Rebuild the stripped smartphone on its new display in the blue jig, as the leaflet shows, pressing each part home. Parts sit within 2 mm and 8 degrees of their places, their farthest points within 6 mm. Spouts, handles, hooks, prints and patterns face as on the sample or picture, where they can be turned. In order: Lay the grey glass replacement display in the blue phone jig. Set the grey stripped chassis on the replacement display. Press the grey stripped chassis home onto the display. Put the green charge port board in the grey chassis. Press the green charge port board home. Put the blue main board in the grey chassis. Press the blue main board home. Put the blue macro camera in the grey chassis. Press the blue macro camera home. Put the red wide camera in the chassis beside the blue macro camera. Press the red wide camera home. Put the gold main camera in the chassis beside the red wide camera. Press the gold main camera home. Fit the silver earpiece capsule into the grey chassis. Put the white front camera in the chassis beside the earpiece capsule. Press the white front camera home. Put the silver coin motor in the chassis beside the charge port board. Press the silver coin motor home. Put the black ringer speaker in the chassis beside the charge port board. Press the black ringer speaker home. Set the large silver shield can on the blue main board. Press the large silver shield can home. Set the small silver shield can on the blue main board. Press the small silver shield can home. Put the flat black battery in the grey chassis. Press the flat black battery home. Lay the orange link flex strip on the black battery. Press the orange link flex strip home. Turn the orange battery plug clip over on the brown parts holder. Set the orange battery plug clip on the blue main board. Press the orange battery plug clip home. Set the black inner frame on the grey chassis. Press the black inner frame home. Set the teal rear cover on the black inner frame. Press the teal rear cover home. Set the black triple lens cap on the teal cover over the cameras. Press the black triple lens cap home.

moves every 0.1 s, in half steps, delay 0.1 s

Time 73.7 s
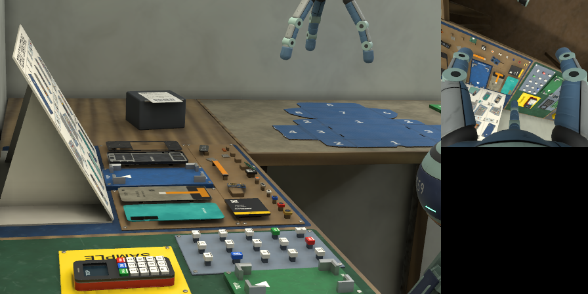C516 R545543567501600501511500401142t500418647i571541647m429541647e615453611

hold
B501502500
B504507500
B508514500
B512521500
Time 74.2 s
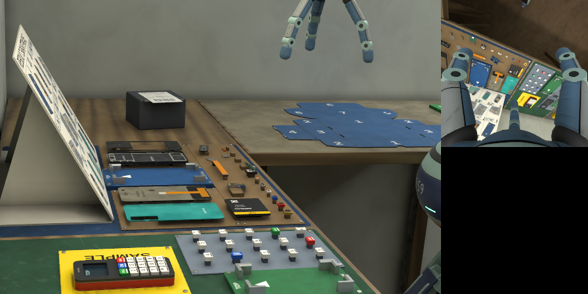C516 R544543565500600500511500401142t500418647i571541647m429541647e614453608

B516527500
B518530500
B519532500
B519533501
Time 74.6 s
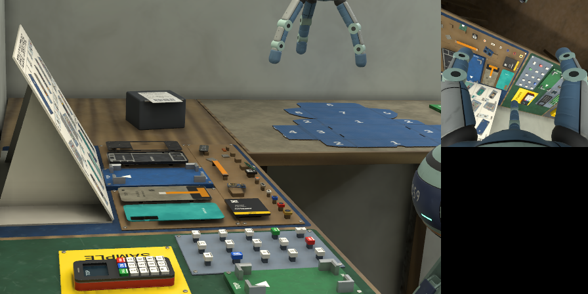C516 R538543551501600500511500401142t500418647i571541647m429541647e607453595

B518532501
B516529500
B515526500
B512521500
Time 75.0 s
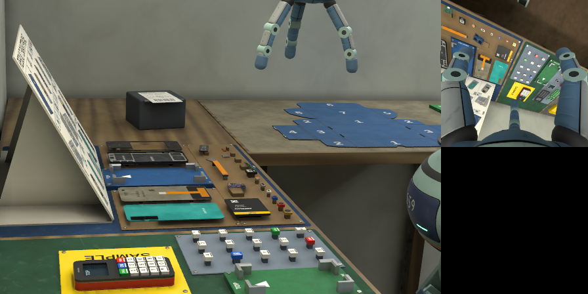C516 R532543536501600501511500401142t500418647i571541647m429541647e601453581

B508514500
B504507500
hold
hold
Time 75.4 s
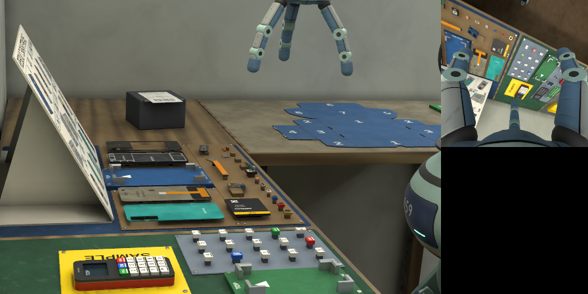C516 R530543532501600501511501401142t500418647i571541647m429541647e600453576

hold
hold
hold
hold
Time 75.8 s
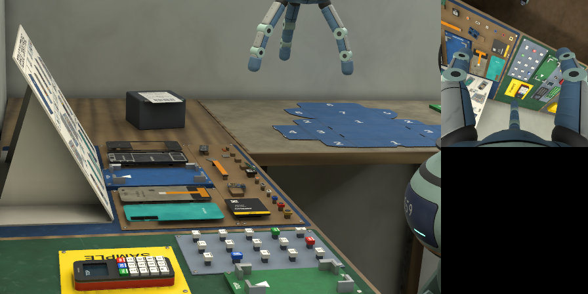C516 R530543532501600500511500401142t500418647i571541647m429541647e600453577

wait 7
R498502501t500501500i499500500m501500500
R492508503t500512500i490494500m510494500
R483518506
R464538514500498500500t500511499i491495499m509495499
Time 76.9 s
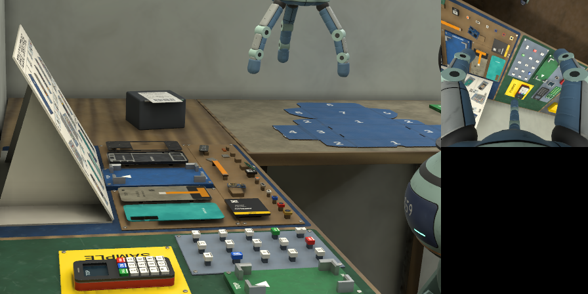C516 R529545533501600500511500401129t500428647i563536647m437536647e598453576

R446554520500496500500t500507499i491495499m509495499
R432568524500496500500t500506500i491495500m509495500
R425576527501496502500t500505500i496497500m504497500
R424580530499494503500t500505500i497498500m503498500
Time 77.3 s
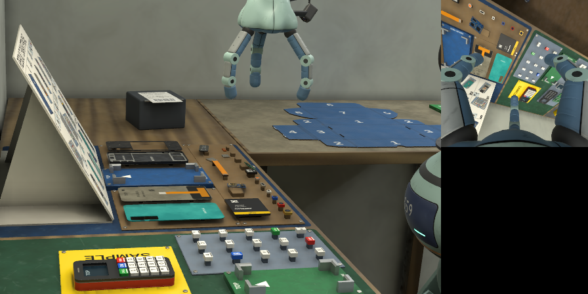C516 R517557538501600500514500401110t500435647i554531647m446531647e589456572

R422580531499494503500t500507502i483490500m517490500
R421580529501496502500t500499500i499499500m501499500
R423582528501496502500t500503500i494497500m506497500
R423582528499496503500t500500499i507504500m493504500
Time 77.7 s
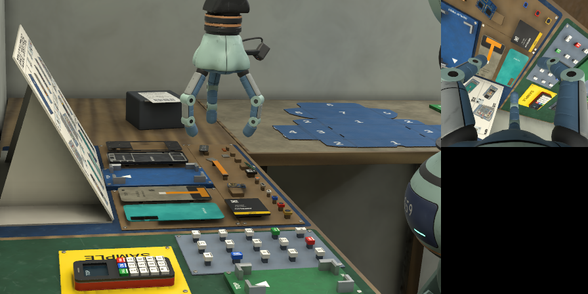C516 R498577545501600500518500402097t500439647i547527647m453527647e567469569

R423580528499496503500
R429572527499496503500t500499500
R439560523499496503500
R459542517
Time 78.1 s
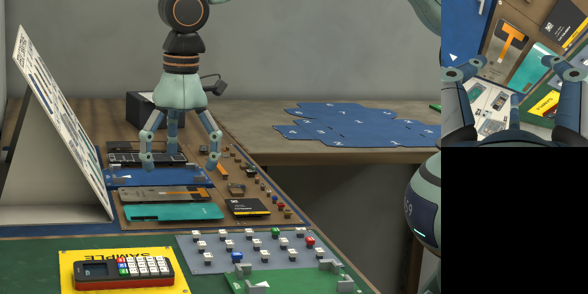C516 R484591550501600500521499402102t500440647i551529647m449529647e555479568

R475526509501498502500
R489510502
R498502501
hold
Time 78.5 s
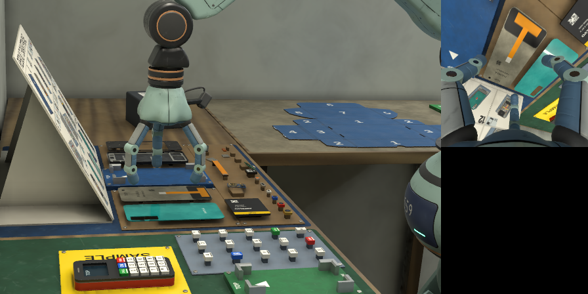C516 R479596552500600500522500402103t500440647i551529647m449529647e550485569

hold
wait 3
R503508501
R507516503
R508522505
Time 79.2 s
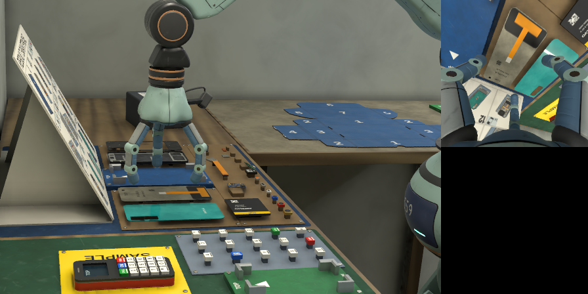C516 R480597552500600500522500402103t500440647i551529647m449529647e550485569

R508524505
R506524501502498499500
R503524501
R503520501500500500500
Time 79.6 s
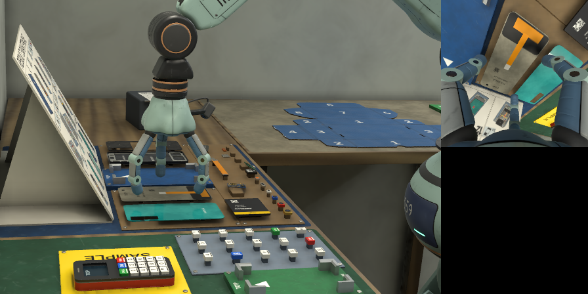C516 R481602553500600501522500403103t500440647i551529647m449529647e549487568

R501516502
R500510500
hold
R500502500
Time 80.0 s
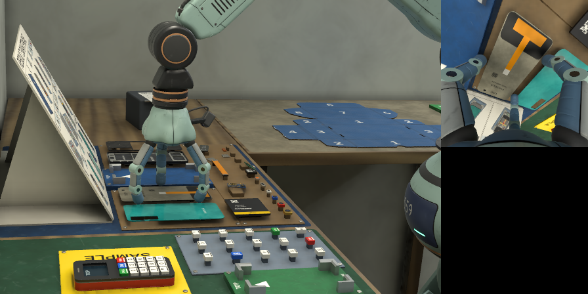C516 R482606553500600501522500403103t500440647i551529647m449529647e547488568

hold
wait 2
Rt500515500i491495500m509495500
hold
Rt500502500i490495500m510495500
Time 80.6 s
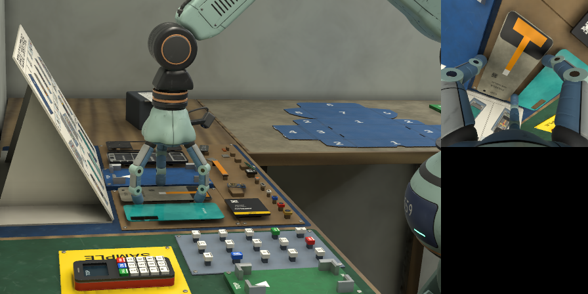C516 R481606553500600501522500403095t500445647i548528647m452528647e547488568

Rt500495499i490494498m510494498
Rt500496500i498498500m502498500
Rt500505499i494496499m505496499
Rt500510500i493496500m506496500
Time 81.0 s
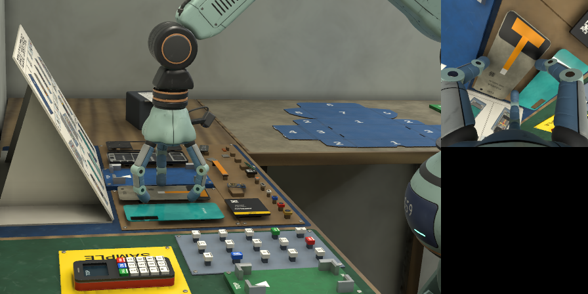C516 R482605553500600501522501403082t500445646i540524646m461523646e547488568

hold
Rt500509499i493494499m506497499
Rt500509499i494494499
hold
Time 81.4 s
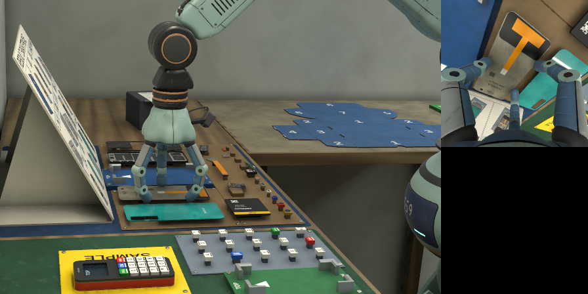C516 R482605553500600501522501403075t500449646i537524646m465521646e547488568

R500498500
R500488500
R498478504
R497472514
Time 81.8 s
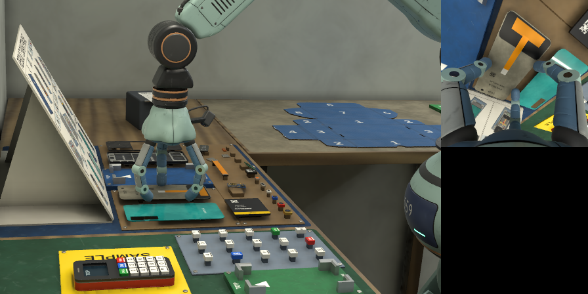C516 R481604553501600501522500403074t500449646i536524646m466522646e548487569

R494476535500498500500
R490488559500496500500
R486496578500496500500
R484500586500496500500
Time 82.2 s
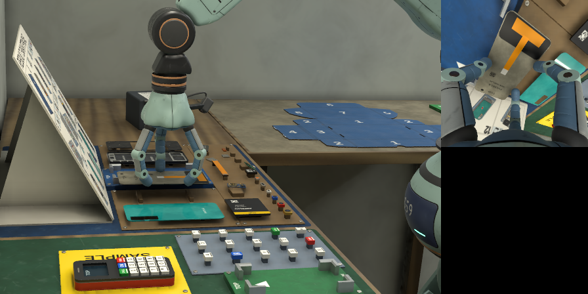C516 R480600560500600500524500403074t500449646i536524646m466522646e549485572

R486500578
R489500560500498500500
R494500535
R497500514
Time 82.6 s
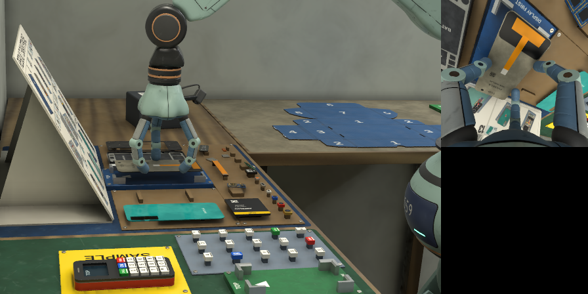C516 R477600577500600500526500403074t500449646i536524646m466522646e548486580

hold
hold
hold
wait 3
R500506500
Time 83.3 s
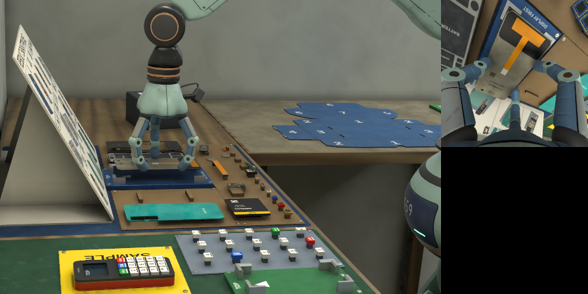C516 R477600578500600500526500403074t500449646i536524646m466522646e547486580

R500510500503500501500
R497512499
R497512499502502499500
R500512500
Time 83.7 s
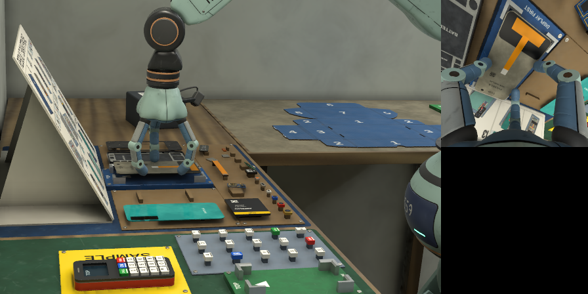C516 R477602578501600502525501403074t500449646i536524646m466522646e546488580

R500512500
R500510500
R500508500
R500506500
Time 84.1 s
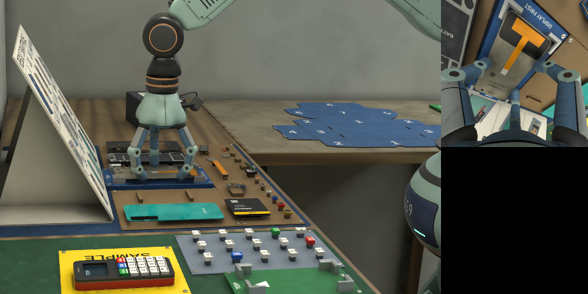C516 R477604579501600502525501403074t500449646i536524646m466522646e545489580

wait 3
Rt500507500i497495500m501497500
Rt500501500i504499500m494501501
Rt500495500i511504500m487505501
Rt500493500i514505500m484507500
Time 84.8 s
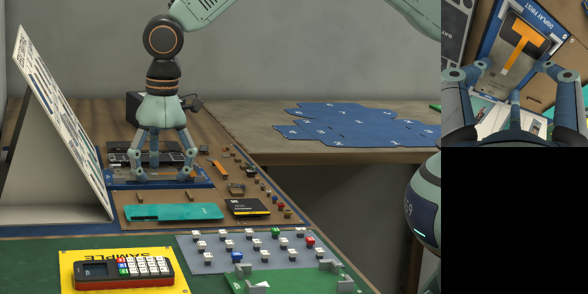C516 R477605579501600502525501403076t500449646i537524646m464523646e545489580

Ri514506500m488506500
Ri507503500
Ri502501500
hold
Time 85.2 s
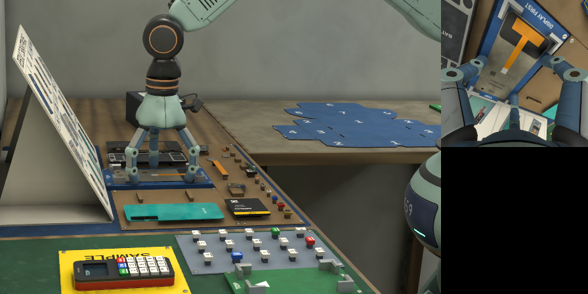C516 R477605579501600502525501403101t500442646i551529647m450529647e545489580

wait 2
R500492500t500498500i501501500m498501500
R499484503
R498478511
R493478526
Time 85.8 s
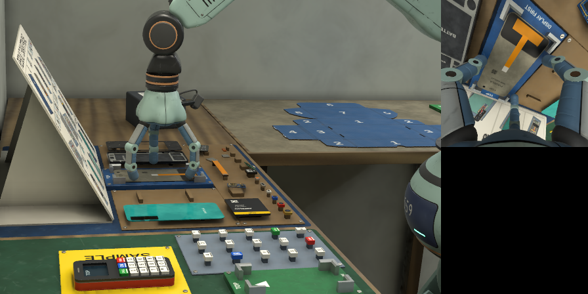C516 R477603579501600502525501403103t500440646i551530647m448530647e546488580

R486484552498502501500
R478494573498504501500
R475500587
R477502586500502500500
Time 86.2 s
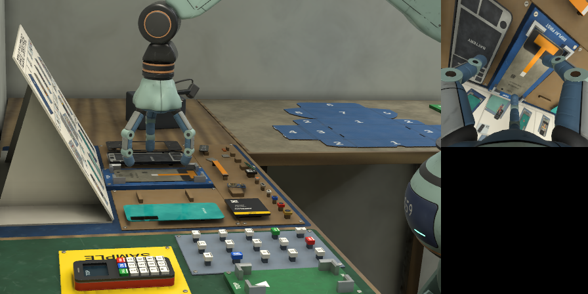C516 R472600594501600501524500403104t500440646i552530647m448530647e545490588

R482500569500502500500
R488500548500502500500
R492500524
hold
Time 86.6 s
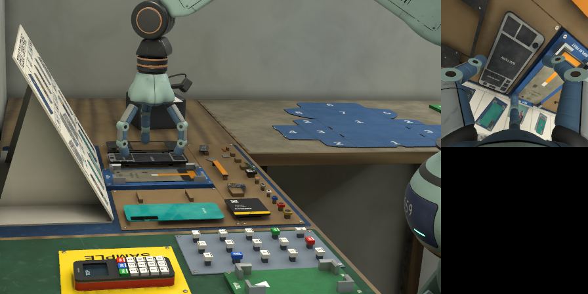C516 R469600605501600500522500403104t500440646i552530647m448530647e543493593

R500500500
hold
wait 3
R499504498
R499510498
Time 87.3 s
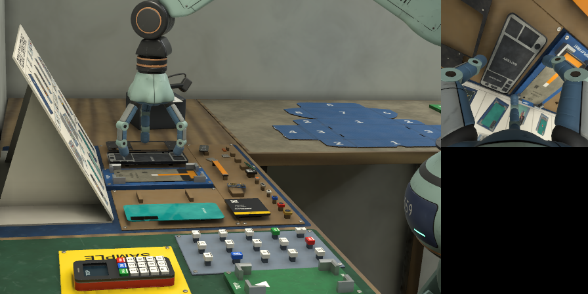C516 R469600605501600500522500403104t500440646i552530647m448530647e543493593

R500514500
R500516500
R500512500500502500500
R500510500
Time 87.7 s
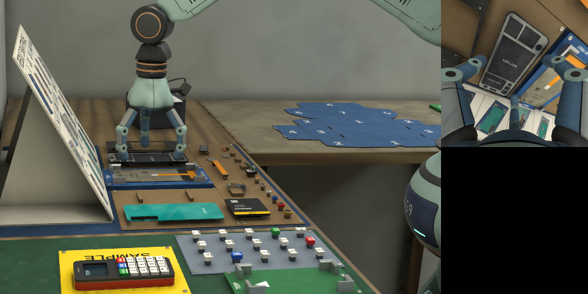C516 R469603605501600500522500403104t500440646i552530647m448530647e542495593

R500506500
R500504500
hold
hold
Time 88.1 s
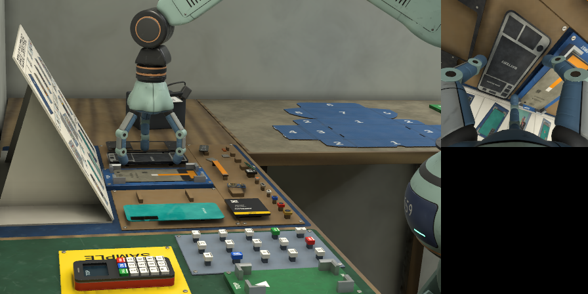C516 R469604605501600500522500402104t500440646i552530647m448530647e542495593

hold
Rt500513500i490494500m510494500
hold
Rt500511500i490494500m510494500
Rt500496500i499499500m501499500
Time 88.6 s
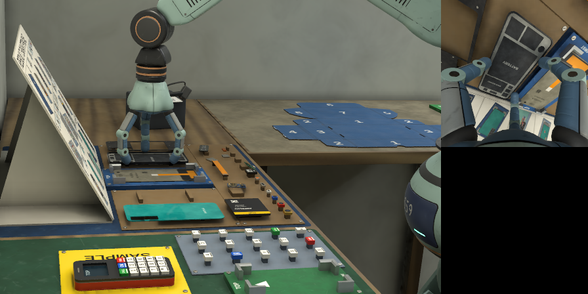C516 R469604605501600500522500402087t500450647i545526647m455527647e542495593

Rt500497500i496497500m504497500
Rt500504500i489493499m511493499
Rt500507500
Rt500508500i491494499m509494499
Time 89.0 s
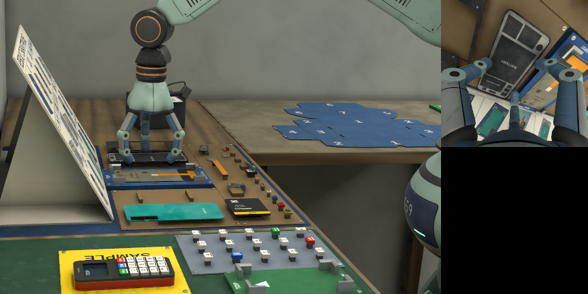C516 R469604605501600501522500402079t500449647i539523647m460524647e542495593

Rt500510499m507494499
Ri495493499m505493499
hold
R500498500
R500490500
R501480494i497492499m503492499
